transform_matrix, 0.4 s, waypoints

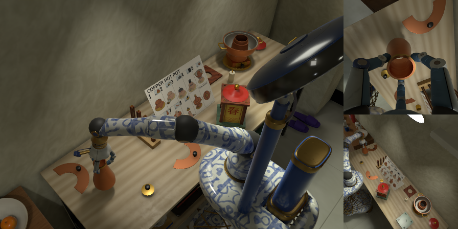R 484 449 210, 12 9 -99, 61 -79 0, 51, tips 0 -33 146, 29 16 146, -28 18 146. Base. Camera -267 767 1339, 48 -48 -73, -71 -71 0
matrix: 0.784 0.610 0.116 0.484 0.603 -0.792 0.093 0.449 0.149 -0.003 -0.989 0.210; gripper: 0.051; thumb: 0.000 -0.033 0.146; index: 0.029 0.016 0.146; middle: -0.028 0.018 0.146
base: 0.000 0.000 0.000

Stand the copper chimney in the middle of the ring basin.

matrix: 0.838 0.533 0.116 0.524 0.527 -0.846 0.079 0.327 0.140 -0.005 -0.990 0.286; gripper: 0.036; thumb: 0.000 -0.006 0.135; index: -0.006 -0.002 0.127; middle: 0.005 -0.003 0.127
